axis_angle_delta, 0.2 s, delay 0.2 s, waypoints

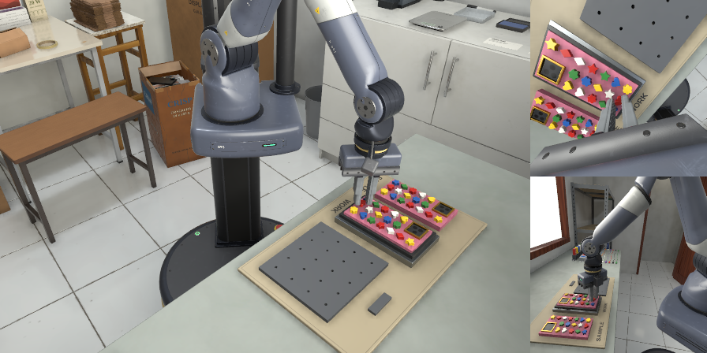R 406 264 881, 0 0 -100, -2 -100 0, 14. Base. Camera 1116 5 1470, -80 6 -59, 8 100 -1

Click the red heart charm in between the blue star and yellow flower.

position: 0.0 0.0 -0.3; rotation: 0.15 -0.17 -0.97 0.4; gripper: 0.8
base: 0.0 0.0 0.0
